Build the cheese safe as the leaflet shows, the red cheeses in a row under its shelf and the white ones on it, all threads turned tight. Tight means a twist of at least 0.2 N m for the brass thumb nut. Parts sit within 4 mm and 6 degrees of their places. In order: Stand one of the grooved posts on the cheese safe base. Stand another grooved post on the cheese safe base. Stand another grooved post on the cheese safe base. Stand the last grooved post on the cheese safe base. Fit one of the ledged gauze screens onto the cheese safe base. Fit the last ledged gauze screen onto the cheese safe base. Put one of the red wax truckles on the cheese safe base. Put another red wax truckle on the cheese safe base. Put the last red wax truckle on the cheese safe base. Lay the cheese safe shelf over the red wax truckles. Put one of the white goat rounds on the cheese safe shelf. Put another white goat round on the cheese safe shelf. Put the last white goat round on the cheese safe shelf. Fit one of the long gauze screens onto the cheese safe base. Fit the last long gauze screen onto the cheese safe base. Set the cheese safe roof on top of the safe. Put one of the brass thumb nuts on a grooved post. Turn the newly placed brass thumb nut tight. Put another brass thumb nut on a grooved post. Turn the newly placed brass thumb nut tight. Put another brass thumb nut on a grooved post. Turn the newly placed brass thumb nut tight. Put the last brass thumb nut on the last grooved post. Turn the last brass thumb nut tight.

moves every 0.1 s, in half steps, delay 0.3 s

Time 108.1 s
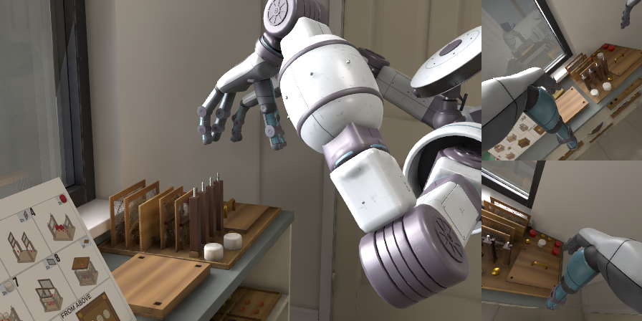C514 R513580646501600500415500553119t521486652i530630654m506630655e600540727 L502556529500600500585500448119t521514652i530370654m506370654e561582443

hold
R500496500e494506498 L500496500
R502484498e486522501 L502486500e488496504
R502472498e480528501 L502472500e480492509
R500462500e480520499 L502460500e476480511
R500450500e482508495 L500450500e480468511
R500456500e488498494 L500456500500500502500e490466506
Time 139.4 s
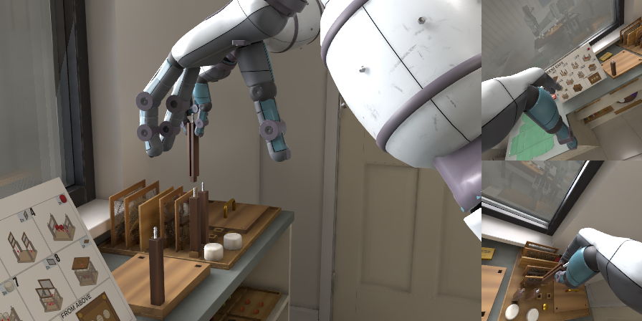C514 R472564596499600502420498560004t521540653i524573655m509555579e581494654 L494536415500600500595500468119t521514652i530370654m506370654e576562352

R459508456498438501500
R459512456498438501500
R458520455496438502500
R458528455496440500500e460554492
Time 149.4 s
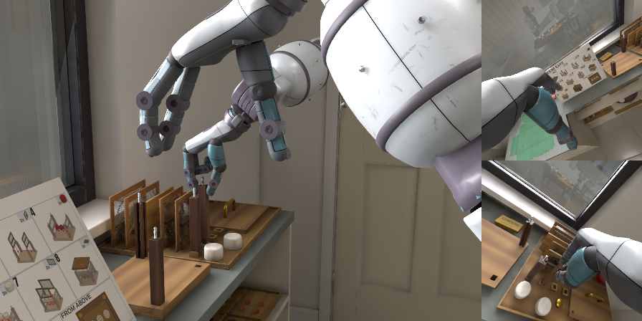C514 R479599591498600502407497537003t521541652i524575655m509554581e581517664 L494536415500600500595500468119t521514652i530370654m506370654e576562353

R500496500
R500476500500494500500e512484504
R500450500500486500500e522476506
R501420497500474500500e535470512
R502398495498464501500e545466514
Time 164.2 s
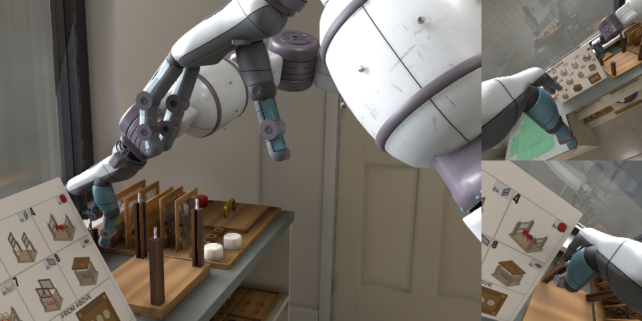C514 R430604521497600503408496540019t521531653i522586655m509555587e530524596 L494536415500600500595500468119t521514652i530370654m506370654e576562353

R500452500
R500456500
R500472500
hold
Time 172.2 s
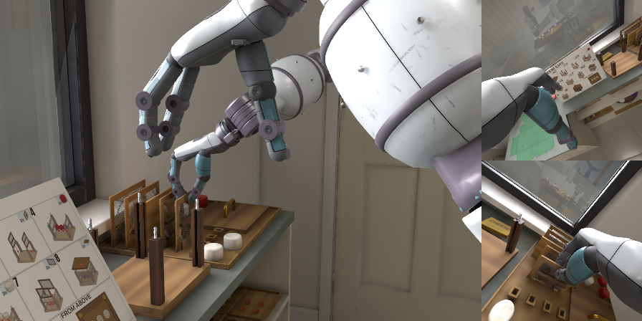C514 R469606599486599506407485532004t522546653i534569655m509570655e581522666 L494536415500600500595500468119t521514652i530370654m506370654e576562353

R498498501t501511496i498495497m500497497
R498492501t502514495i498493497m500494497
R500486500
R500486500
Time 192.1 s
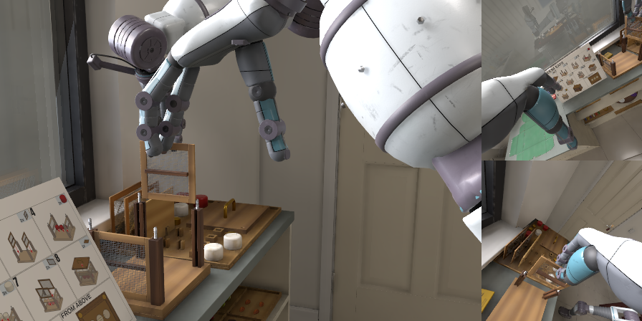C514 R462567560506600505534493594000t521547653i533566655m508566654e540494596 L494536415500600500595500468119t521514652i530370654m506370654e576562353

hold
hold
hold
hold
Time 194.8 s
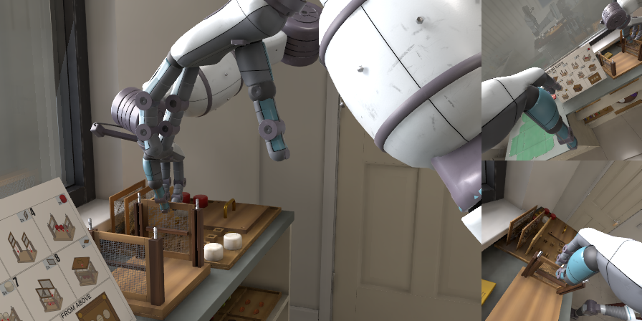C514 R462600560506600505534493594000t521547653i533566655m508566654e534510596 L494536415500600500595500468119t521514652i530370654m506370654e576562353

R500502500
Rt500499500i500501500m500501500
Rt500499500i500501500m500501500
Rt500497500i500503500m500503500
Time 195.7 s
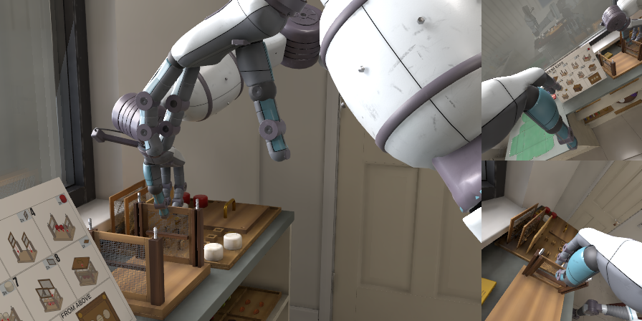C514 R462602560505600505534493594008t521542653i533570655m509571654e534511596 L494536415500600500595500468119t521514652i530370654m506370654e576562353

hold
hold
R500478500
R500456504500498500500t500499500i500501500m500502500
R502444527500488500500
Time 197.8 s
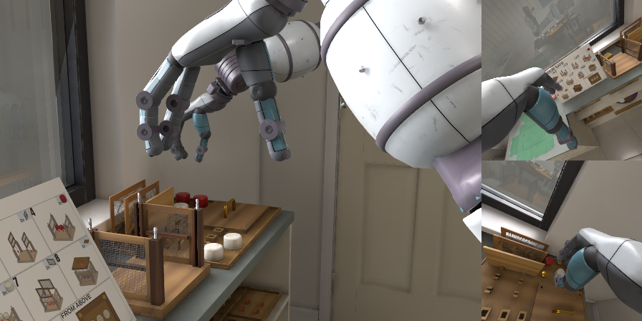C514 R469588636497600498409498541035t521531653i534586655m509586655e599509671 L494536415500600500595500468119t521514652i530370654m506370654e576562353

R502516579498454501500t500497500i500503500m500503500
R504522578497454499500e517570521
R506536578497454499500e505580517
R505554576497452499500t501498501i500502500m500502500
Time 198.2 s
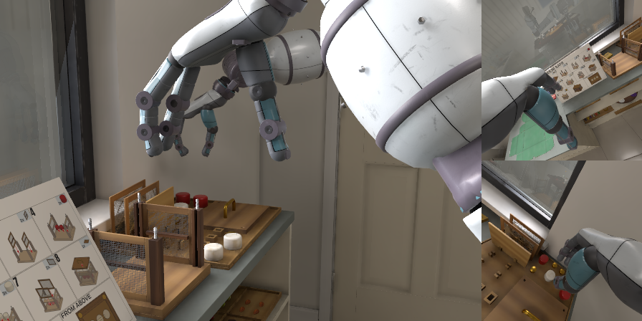C514 R470589651498600495400499510040t521528653i534588655m509588655e607517677 L494536415500600500595500468119t521514652i530370654m506370654e576562353

R503566570497450499500t501499501i500501500m500501500
R501584556499450498500t500497500i500503500m500503500
R501602540501450497500t500500499i500500499m501500500
R500598526501458497500t500497500i500503500m500503500e449556482
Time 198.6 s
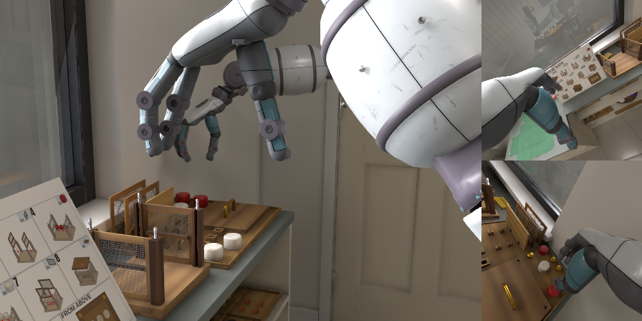C514 R471598667502600493403500474045t521525653i534591655m509591655e608532680 L494536415500600500595500468119t521514652i530370654m506370654e576562353

R499578513499470498500t500498500i500502500e458540482
R500544504502482499500e476520488
R502518499
hold
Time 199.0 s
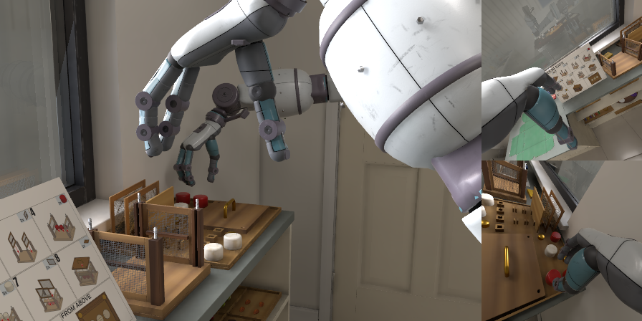C514 R471619675505600492418500442050t521523653i534593655m509594655e596548677 L494536415500600500595500468119t521514652i530370654m506370654e576562353

hold
hold
hold
R499516503497500499500
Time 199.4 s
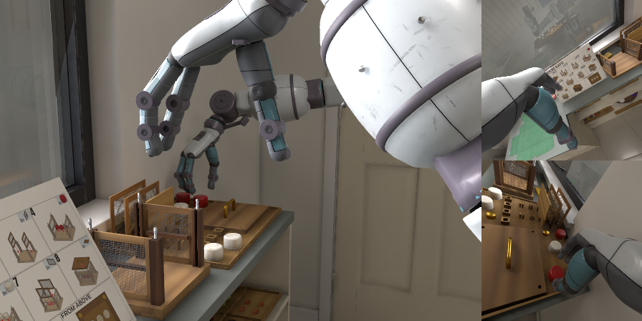C514 R472621675506600493420501440052t521522653i534594655m509594655e595549676 L494536415500600500595500468119t521514652i530370654m506370654e576562353

R501532502
R500542500
R500538500
R500524500
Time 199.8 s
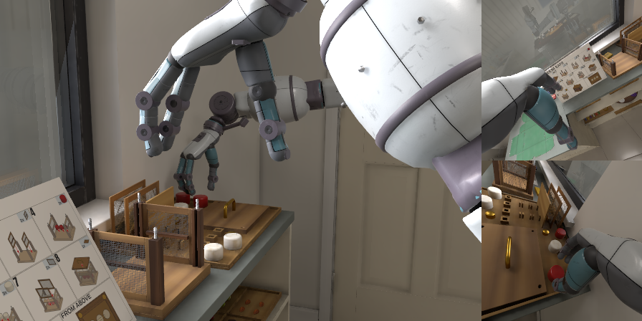C514 R472624675506600492420501440052t521522653i534594655m509594655e595549676 L494536415500600500595500468119t521514652i530370654m506370654e576562353

R500508500
hold
Rt500502500i500498500m500498500
Rt500506500i500495500m500495500
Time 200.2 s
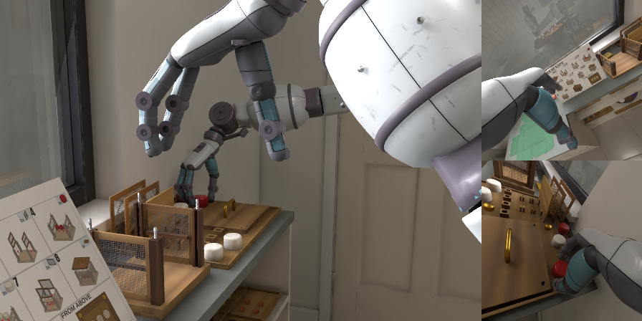C514 R472630675506600492420500440052t521522653i534594655m509594655e594553675 L494536415500600500595500468119t521514652i530370654m506370654e576562353

Ri500495500m500495500
Rt500505500i500495500m500495500
Rt500504500i500495500m500495500
Rt500504500i500495500m500495500
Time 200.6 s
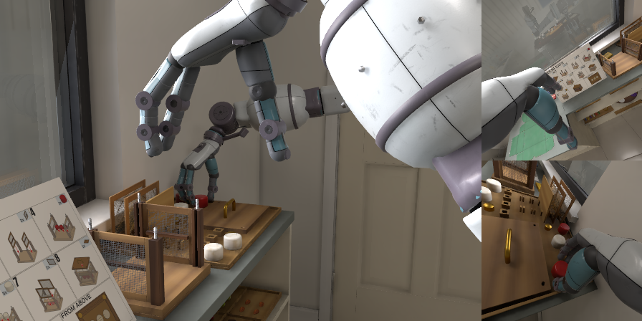C514 R472630675506600492420500440046t521525653i534591655m509591655e594554675 L494536415500600500595500468119t521514652i530370654m506370654e576562353

Rt500504500i500495500m500494500
Rt500501500i500499500m500499500
Rt500505499i500498499m500498499
hold
R500498500t500507499i500496500m500496499
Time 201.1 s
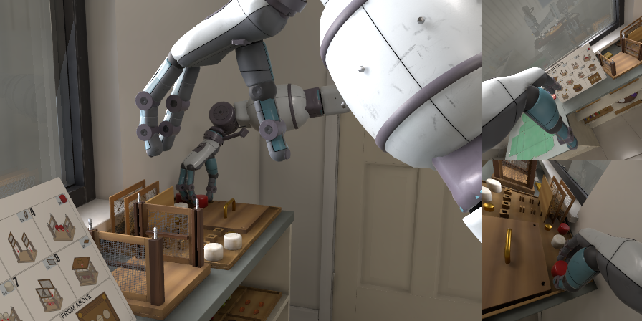C514 R472630675506600492420500440037t521528654i534585655m509586655e594553675 L494536415500600500595500468119t521514652i530370654m506370654e576562353

R500494500i499496500
R500488500
R500478500e503484501
R500472500
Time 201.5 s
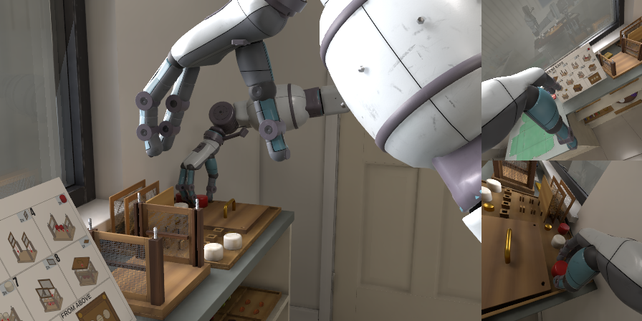C514 R472630675506600492420500440036t521529653i534585655m509586655e594553675 L494536415500600500595500468119t521514652i530370654m506370654e576562353

R500478500
hold
hold
hold
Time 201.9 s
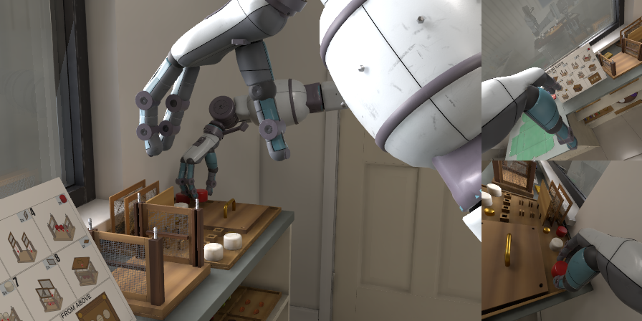C514 R472625675506600492420500440036t521529654i533585655m509585655e594551676 L494536415500600500595500468119t521514652i530370654m506370654e576562353

R499472498500504500500
R500440496500506500500
R499406487500510500500e516454508
R498394475500514500500e521444509
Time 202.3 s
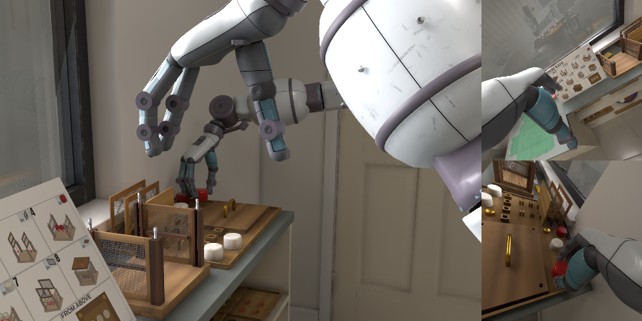C514 R472624675506599492419501441036t521529654i533585655m509585655e595550676 L494536415500600500595500468119t521514652i530370654m506370654e576562353

R495390455500516500500e525444507
R491402437500518500500e521446504
R487422415500518500500e515448500
R485440398498520501500
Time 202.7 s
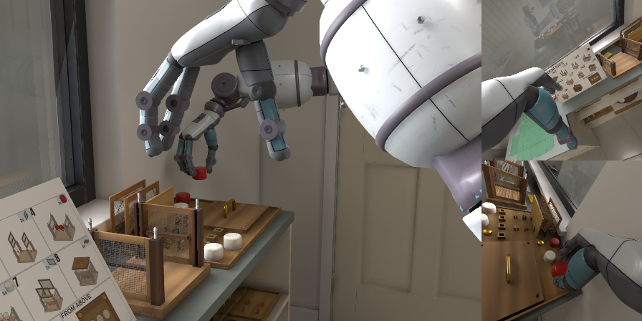C514 R471605671506600492415501447036t521529654i533585655m509585655e598542678 L494536415500600500595500468119t521514652i530370654m506370654e576562353

R484464386498522501500
R482480382500522500500e487460488
R483492378500522500500e478456483
R482496376498522501500e472456479
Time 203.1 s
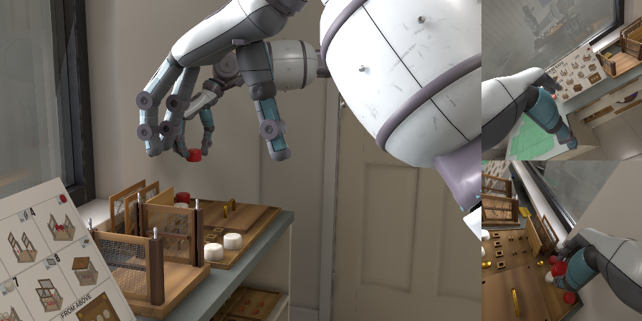C514 R468589649504600492407501463036t521529654i533585655m509585655e601530677 L494536415500600500595500468119t521514652i530370654m506370654e576562353

R483498378498524501500
R483500378497524499500
R483500378497524499500e447456461
R483500378500526500500
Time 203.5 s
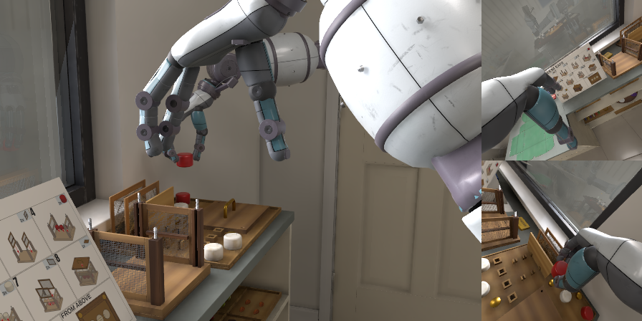C514 R464588626503600491403501477036t521529654i533585655m509585655e597523674 L494536415500600500595500468119t521514652i530370654m506370654e576562353

R483498378500526500500
R483500378500526500500e430462440
R483500379500524500500e429458432
R483500378500524500500e423466423
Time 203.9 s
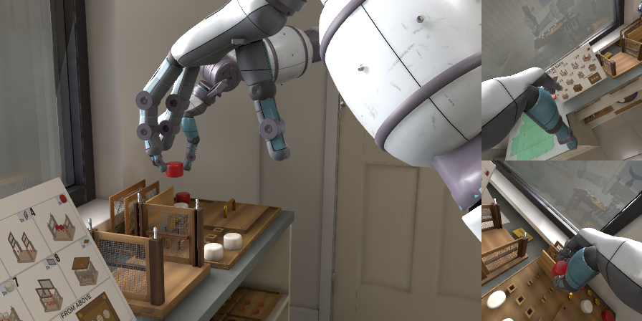C514 R461588600502600491400501496036t521529654i533585655m509585655e586513666 L494536415500600499595500468119t521514652i530370654m506370654e576562353

R483500378500524500500e424474421
R481500378500524500500e426476414
R481502380500524500500e427478406
R483508379500522500500e428488402
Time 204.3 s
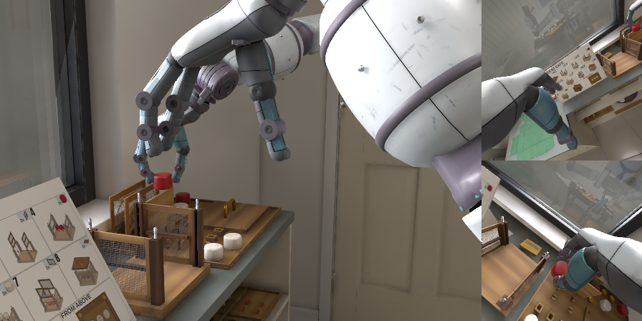C514 R457588574500600491401502514036t521529654i533585655m509585655e570505652 L494536415500600499595500468119t521514652i530370654m506370654e576562353

R482518382500520500500e431494399
R484538388500520500500e431506394
R485560398500518500500
R487580415500518500500
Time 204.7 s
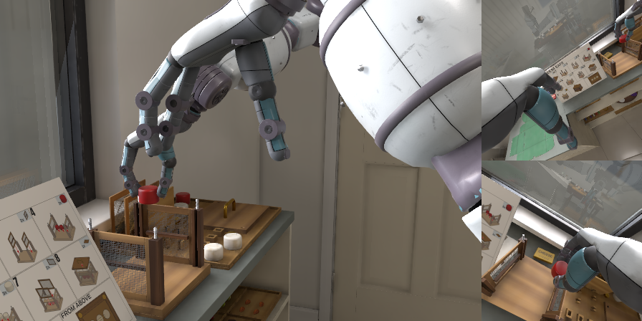C514 R452590545499600491405502533036t521529654i533585655m509585655e551501627 L494536415500600499595500468119t521514652i530370654m506370654e576562353

R490596444500516500500e451552432
R496602469500512500500e463552452
R499586487500508500500t502506499i500497499e474566485
R500562496e483570507
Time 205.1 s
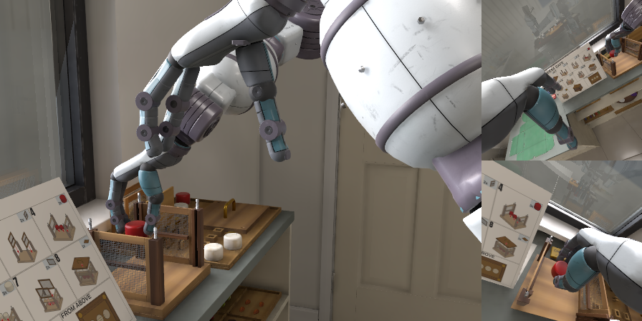C514 R449606527498600492411502545036t521529654i533585655m509585655e538509608 L494536415500600500595500468119t521514652i530370654m506370654e576562353

R501534502e490546508
R501512502
R500500500501500502500
R502502499
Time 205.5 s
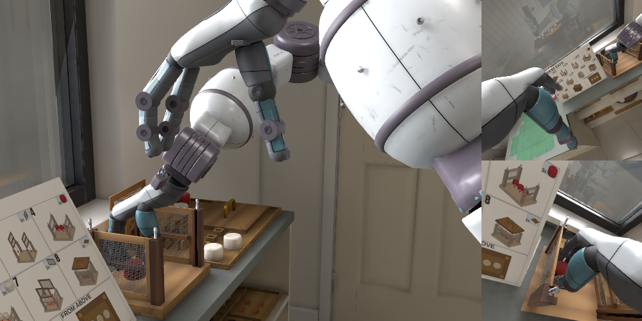C514 R449620525498600492413502548036t522529654i534585655m509585655e534520606 L494536415500600500595500468119t521514652i530370654m506370654e576562353

hold
Rt499506499
R499502503
R500512504493500499500
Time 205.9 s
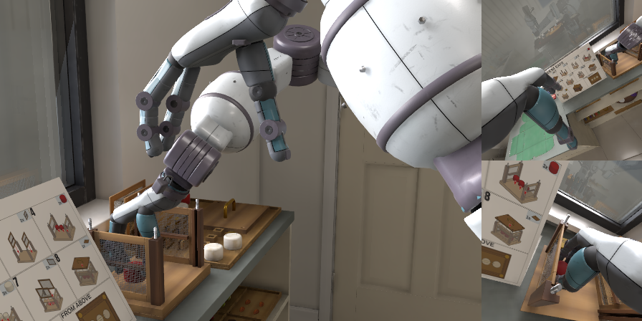C514 R449620525497600492412501548036t522529654i534585655m509585655e534522606 L494536415500600500595500468119t521514652i530370654m506370654e577562353

R500524506487500499500
R500526506489500500500
R500520504t500505499i500498499m500498499
R500510500t500502500i500499500m500499500
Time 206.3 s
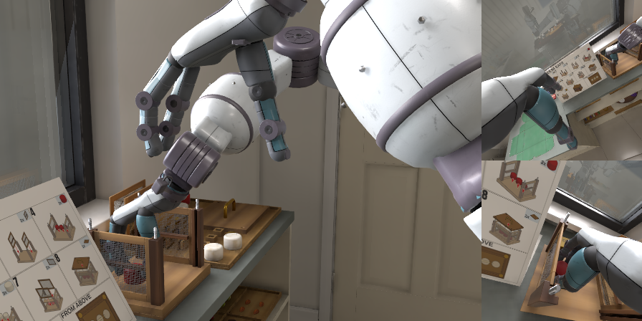C514 R449622525498599489413504548036t522529654i534585655m509585655e534523608 L494536415500600500595500468119t521514652i530370654m506370654e577562353

Rt500499500i500501500m500501500
hold
Rt500499500i500501500m500501500
Ri500502500m500501500
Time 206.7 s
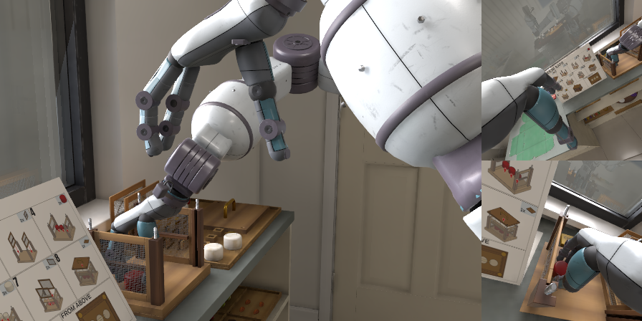C514 R449625526498599486413505548037t521528654i534585655m509586655e534527611 L494536415500600500595500468119t521514652i530370654m506370654e577562353

Rt500497500i500504500m500503500
Rt500494500i500507500m500507500
Rt500493500i500507500m500507500
Rt500497500
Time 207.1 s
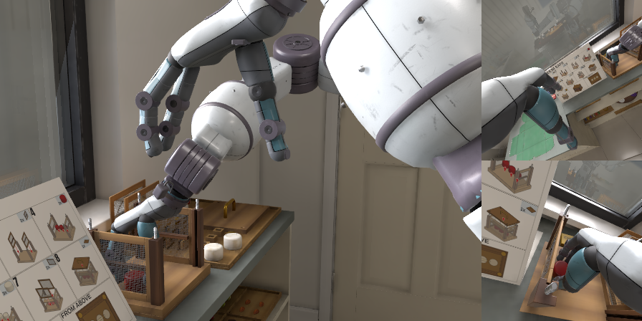C514 R449626526498599486413505548040t521527654i534587655m509587655e534527611 L494536415500600500595500468119t521514652i530370654m506370654e577562353

hold
hold
hold
hold
